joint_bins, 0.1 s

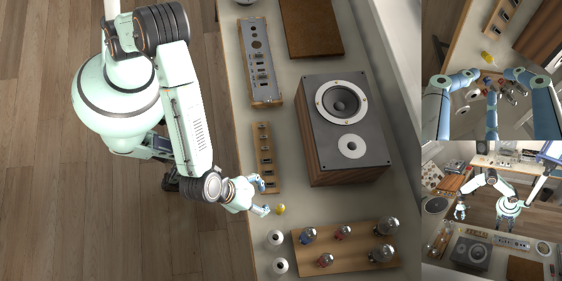R joints 73 33 97 59 56 -112, 276 -488 149, 59 6 -81, 81 0 59, 44, tips 0 -30 147, 26 15 146, -26 15 146. Torso joints 195. Base. Camera 135 -799 1202, 3 43 -90, 99 -11 -2

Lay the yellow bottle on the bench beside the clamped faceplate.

126 131 128 132 125 123 80 128 128 128 128 128 128 128 128 128 128 128 128 128
